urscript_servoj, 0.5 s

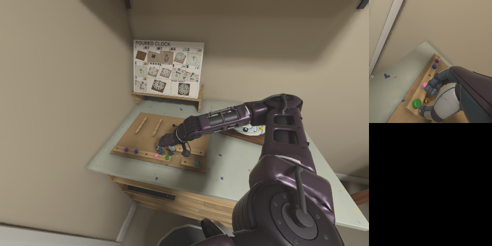R joints 89 70 -109 131 58 -38 29, 411 -151 65, 5 5 -100, 72 69 7, 25, tips 13 21 104, 20 58 105, 6 59 105, -8 34 55, -18 33 50. Torso joints 606. Base. Head -34 44. Camera 119 -49 531, 60 -40 -69, -56 -83 0
servoj([1.5608, 1.2260, -1.8951, 2.2799, 1.0137, -0.6579, 0.5120])
rq_move(175)
set_thumb([0.013, 0.021, 0.104])
set_index([0.020, 0.058, 0.105])
set_middle([0.006, 0.059, 0.105])
set_ring([-0.008, 0.034, 0.055])
set_little([-0.018, 0.033, 0.050])
set_torso([0.606])
set_base([0.000, 0.000, 0.0000])
set_head([-0.5910, 0.7603])

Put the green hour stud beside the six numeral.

servoj([1.4716, 1.1988, -1.9006, 2.2478, 0.8913, -0.6133, 0.5607])
set_thumb([0.013, 0.020, 0.104])
set_middle([0.006, 0.058, 0.106])
set_ring([-0.008, 0.034, 0.054])
set_little([-0.018, 0.033, 0.049])
set_base([0.000, 0.000, -0.0002])
